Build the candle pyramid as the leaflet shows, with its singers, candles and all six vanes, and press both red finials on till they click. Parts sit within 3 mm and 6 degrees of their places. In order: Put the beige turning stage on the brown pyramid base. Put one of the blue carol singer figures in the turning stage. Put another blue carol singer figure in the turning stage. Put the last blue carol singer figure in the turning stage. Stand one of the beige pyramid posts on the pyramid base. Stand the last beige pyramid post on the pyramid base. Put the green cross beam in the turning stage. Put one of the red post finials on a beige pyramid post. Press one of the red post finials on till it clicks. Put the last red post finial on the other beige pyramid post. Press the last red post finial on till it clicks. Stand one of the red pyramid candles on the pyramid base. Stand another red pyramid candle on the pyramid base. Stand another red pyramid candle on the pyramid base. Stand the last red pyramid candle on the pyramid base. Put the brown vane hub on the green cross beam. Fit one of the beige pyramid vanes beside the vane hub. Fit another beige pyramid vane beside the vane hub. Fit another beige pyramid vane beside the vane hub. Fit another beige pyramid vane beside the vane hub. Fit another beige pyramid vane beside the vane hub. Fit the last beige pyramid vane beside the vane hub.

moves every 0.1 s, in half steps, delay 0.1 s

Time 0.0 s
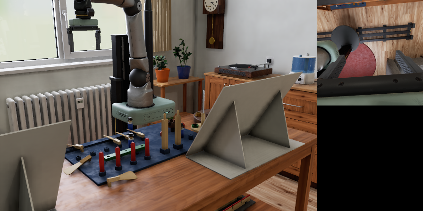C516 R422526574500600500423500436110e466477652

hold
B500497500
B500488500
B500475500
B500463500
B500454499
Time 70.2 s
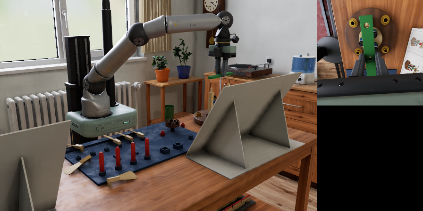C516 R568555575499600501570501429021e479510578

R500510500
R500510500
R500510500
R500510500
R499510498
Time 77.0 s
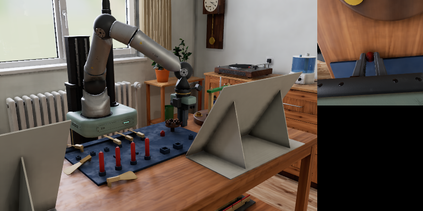C516 R526600554500600500564500423017e446500562

R528410507500506500500
R543398513500510500500
R555398517501514502500e522494522
R567400521501516502500e538504517
R573406521500516500500e550512516
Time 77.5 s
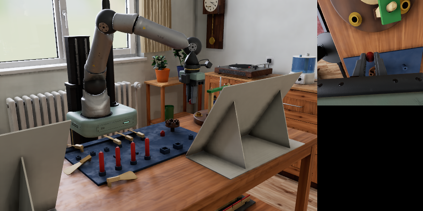C516 R538575558500600500555500417017e451497569

R576418522500512500500
R571434522500510500500
R557460518
R540486511
R522510503
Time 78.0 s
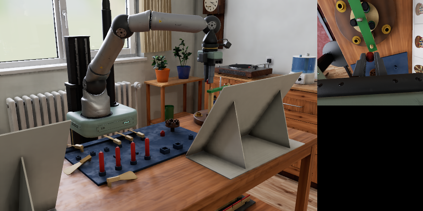C516 R555559563500600500549500413017e465502572

R506522500
R500516500
hold
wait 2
R500502500
R502506499
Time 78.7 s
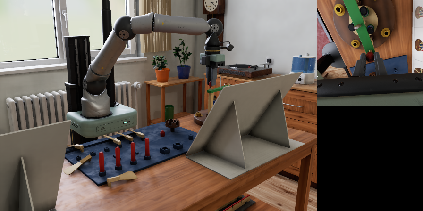C516 R556562563500600500549500413017e466503572

R502508499502500499500
R500508500
R498506501
R500506500
R500506500
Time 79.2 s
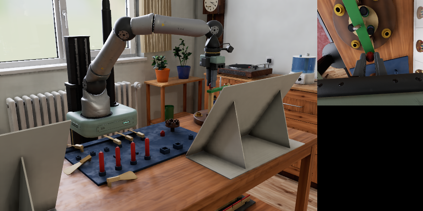C516 R556564563500600501549501413017e466503571

R500508500
R500508500
R500510500
R500508500
hold
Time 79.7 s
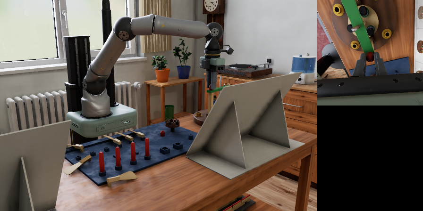C516 R556566563500600501549500413017e466504571

hold
hold
R500500500
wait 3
R500500500500500500510
R500500500500500500509
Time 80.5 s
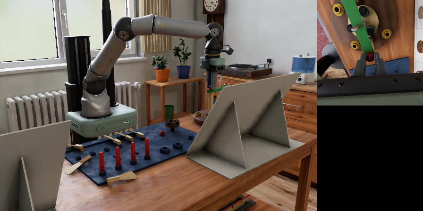C516 R556566563500600501549500413028e466504571

hold
hold
R500498500
R500488500
R501480502
R501476502
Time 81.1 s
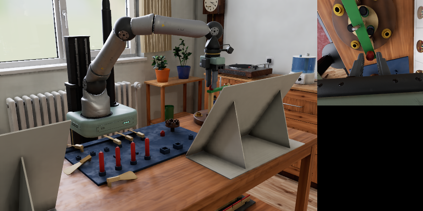C516 R556564563500600501549501413026e466503572

R502478499
R500488500498500501500
hold
R500500500
R500500500500500500474
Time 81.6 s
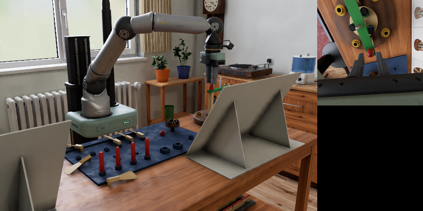C516 R556561563500600500549500413026e466503573

R500500500
hold
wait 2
R500504500
R500510500
R500514500
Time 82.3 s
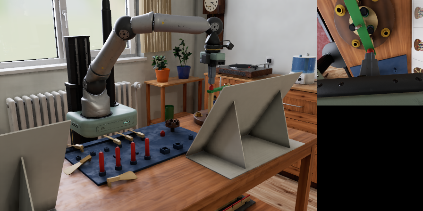C516 R556562563500600500549500413000e466503572

R500514500
R500518500
R499522498
R499522498
hold
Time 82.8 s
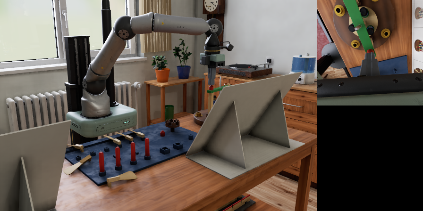C516 R556562563501600499549499413000e466503572

hold
R502512499
R499500498
R494490496
R487482492
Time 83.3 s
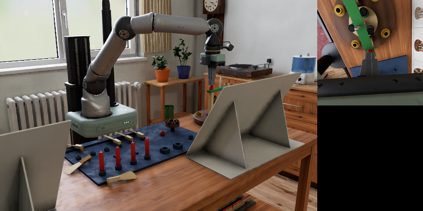C516 R556562563500600500549500413000e466503573

R469488477
R445502458500502500510
R423518442502504499508
R409532434500504500511e421474479
R406546431500504500500
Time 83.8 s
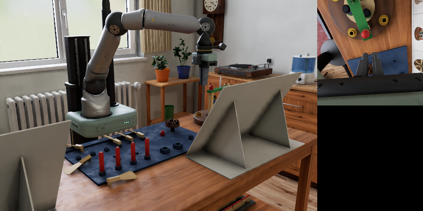C516 R541563552500600500548500412007e450496569

R409556432500504500512
R411562434500506500500
R412568436
R415572439500504500500
R423572444500504500500
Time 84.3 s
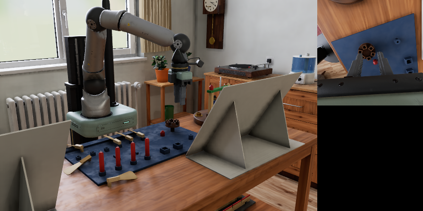C516 R516580534500600500544500410032e434494565

R440560455e470512475
R457548468500502500500
R477538483
R492530494
R498518501
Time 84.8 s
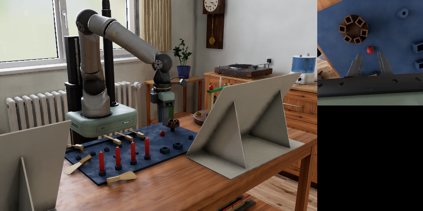C516 R504594525501600500542500409032e430497560

hold
R502500499
hold
hold
hold
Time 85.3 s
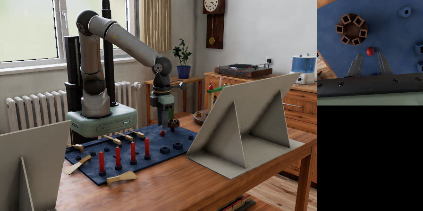C516 R503596525501600500542500409032e430497560

R500514500
R500530500
R500536500501500502500
R500532500
R500522500
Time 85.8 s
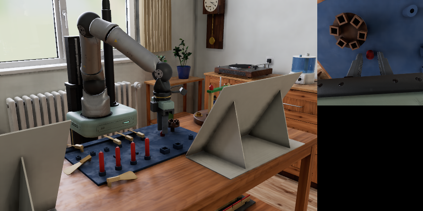C516 R504603525500600500542500409032e432499557

hold
R500502500
R500500500500500500468
hold
hold
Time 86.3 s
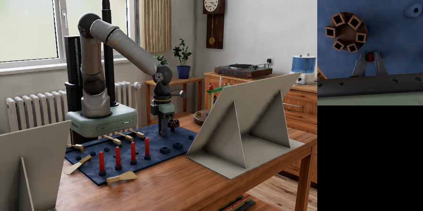C516 R503604525500600500542500409016e432500557

hold
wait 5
R497500499
hold
R500500500
hold
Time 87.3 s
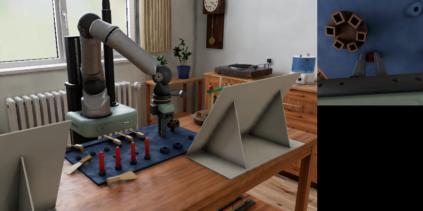C516 R503604525500600500542500409017e432500557

R500498500
R500482500
R503462503
R515434512
R529410524
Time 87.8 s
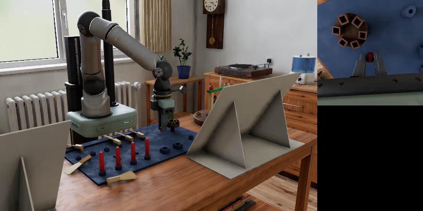C516 R506593526500600500542500409017e431497561

R547402538500502500500e510476535
R560406549500506500500e519484531
R569414557500506500500
R574422561500506500500
R582430565500508500500
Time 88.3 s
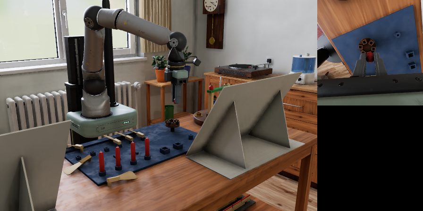C516 R524568541500600500537500407017e438492570

R583438568500508500500
R586444571500506500500
R589452573500506500500
R592460574500508500500
R594466575500508500500e584534515
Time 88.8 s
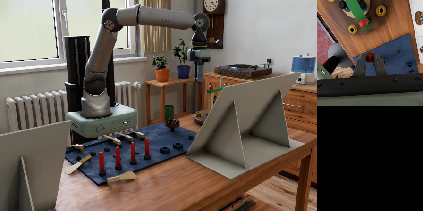C516 R546555560500600500531500405017e457496575

R594476575500508500500e589542520
R594486575499506498500
R595498577499504498500
R589512573500504500500
R571530558
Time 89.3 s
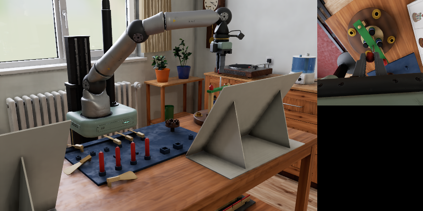C516 R572552581499600500525500403017e484510585

R550542540
R526544519
R508542506
R500524500
hold
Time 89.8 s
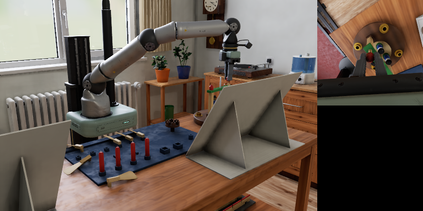C516 R579563586499600500525500403017e490516588

hold
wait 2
R500502500502500499500
R502504499504500499500
R502504499
R500506500
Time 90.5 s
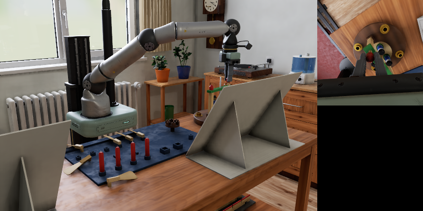C516 R579563586500600501525501403017e489516587

R500506500
R500506500
R500508500
R500510500
R500510500
